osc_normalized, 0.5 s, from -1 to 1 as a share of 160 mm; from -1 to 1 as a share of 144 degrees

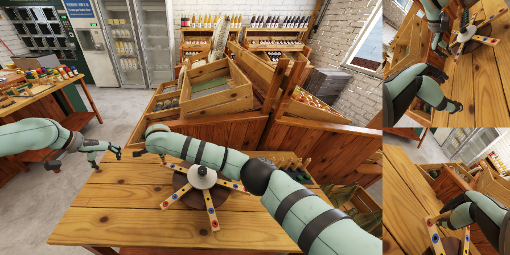R 536 133 955, 0 0 -100, 98 17 0, 8, tips 12 28 105, 18 50 106, 3 49 105. L 452 305 1012, 0 0 -100, -63 77 0, 58, tips 13 -3 105, 18 -75 105, 3 -75 105. Base. Head 1 32. Camera 134 4 1413, 79 1 -61, 1 -100 0

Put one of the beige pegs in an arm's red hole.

[0.016, 0.000, -0.020, -0.004, 0.011, 0.000, 1.00, 0.000, 0.000, 0.000, 0.000, 0.000, 0.000, 0.000, 0.000, 0.000, 0.000, 0.002, 0.000, 0.000, 0.000, 0.000, -0.46, 0.000, 0.000, 0.000, 0.000, 0.000, 0.000, 0.000, 0.000, 0.000, 0.000, 0.000, 0.000, 0.000, 0.000]
